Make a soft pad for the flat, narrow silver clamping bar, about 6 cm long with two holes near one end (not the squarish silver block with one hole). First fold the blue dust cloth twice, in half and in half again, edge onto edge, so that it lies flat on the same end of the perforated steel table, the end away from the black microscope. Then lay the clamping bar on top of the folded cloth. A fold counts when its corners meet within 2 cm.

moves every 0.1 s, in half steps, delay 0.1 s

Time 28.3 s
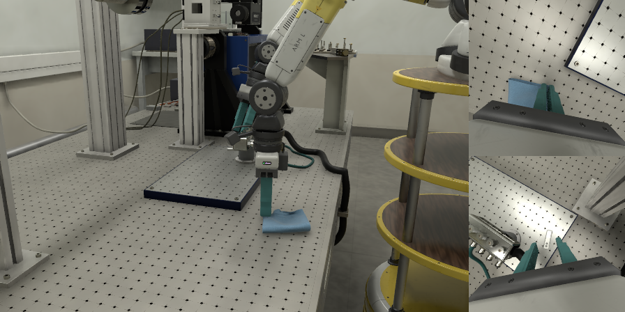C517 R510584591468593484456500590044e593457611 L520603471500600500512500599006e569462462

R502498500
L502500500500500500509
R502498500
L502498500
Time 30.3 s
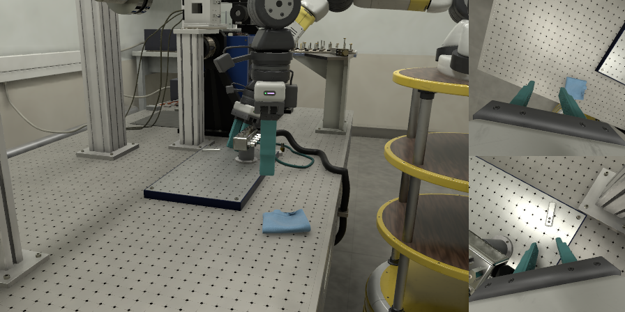C517 R505598588467593484457500590044e589472607 L515558424500600500513500599060e588444441

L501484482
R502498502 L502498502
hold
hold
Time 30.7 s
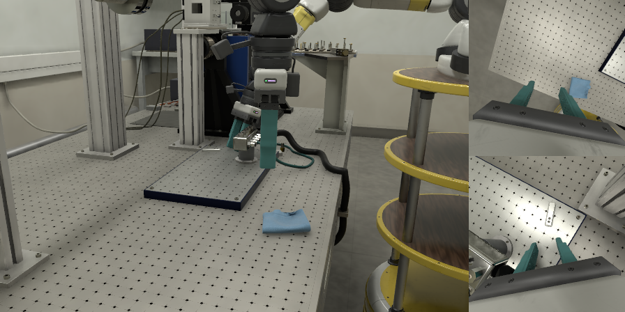C517 R505598588467593484457500590044e589472607 L514554419500600500513500599060e590444439

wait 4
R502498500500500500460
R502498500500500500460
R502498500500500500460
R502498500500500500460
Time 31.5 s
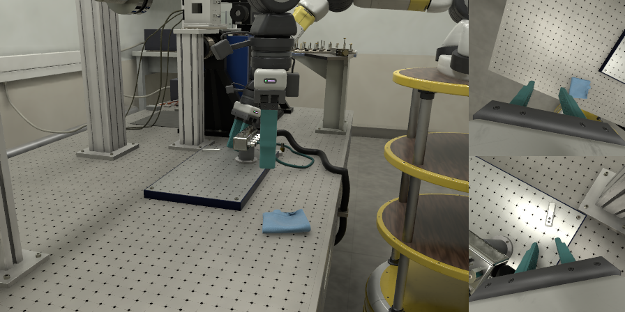C517 R505598588467593485457500590030e589472607 L514554419500600500513500599060e590444439

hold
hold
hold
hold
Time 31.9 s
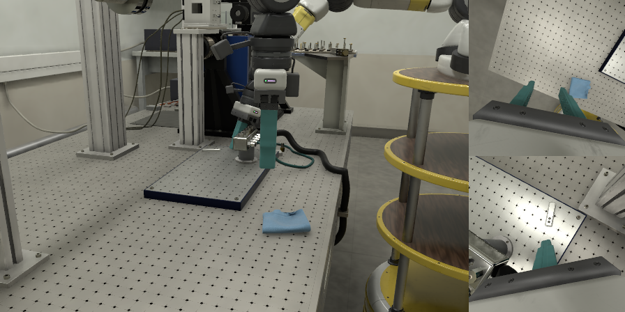C517 R505598588468593485457500590000e589472607 L514554419500600500513500599060e590444439

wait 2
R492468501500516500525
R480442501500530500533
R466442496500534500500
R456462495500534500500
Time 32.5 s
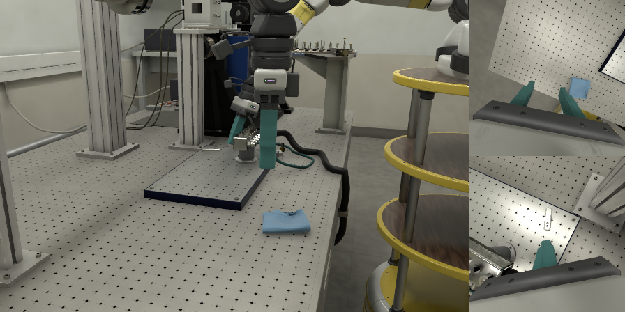C517 R502592588466593488468500595000e588466603 L514554419500600500513500599060e590444439

R446468495500536500500e484518443
R446472493502534500500e485528447
R466482496502520500500e490524465 L504498502
hold
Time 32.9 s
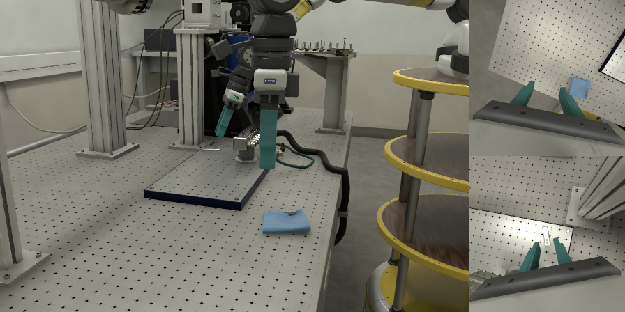C517 R491585587465593497493500600033e586467591 L514554419500600500513500599060e590444439

R502498502
R502498500500500502500
hold
hold
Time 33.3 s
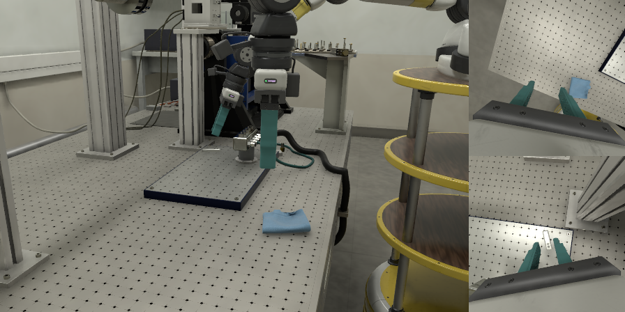C517 R490584586464593499496500600033e585467589 L514554419500600500513500599060e590444439

R494522500500502500500
R484546499
R484554497500502500500
R486542499
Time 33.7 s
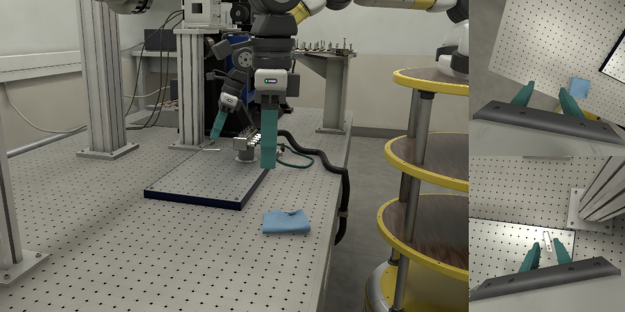C517 R488589586464593499497500600033e584474588 L514554419500600500513500599060e590444439

R488532499
R492526501
R498514500
hold
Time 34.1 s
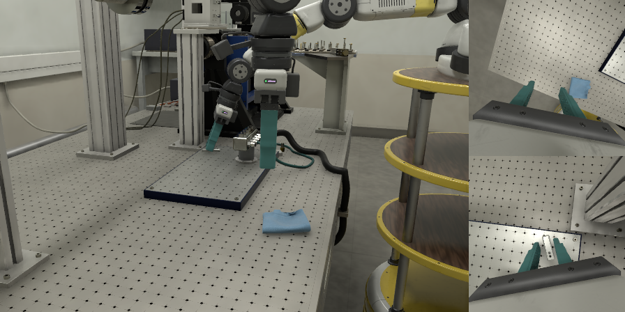C517 R484597586464593499498500600033e584487587 L514554419500600500513500599060e590444439

hold
hold
R502498502500500500467
hold
R504498500
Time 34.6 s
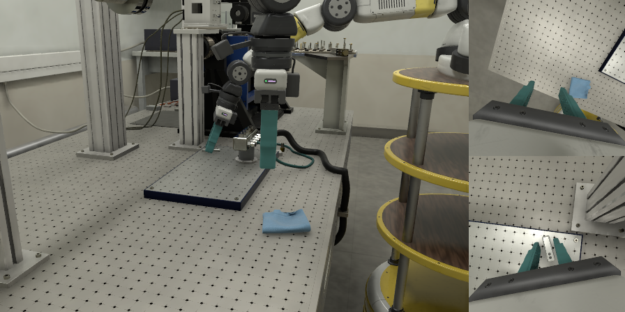C517 R484598586464593499498500600033e584488586 L514554419500600500513500599060e590444439

hold
hold
hold
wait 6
R514472501
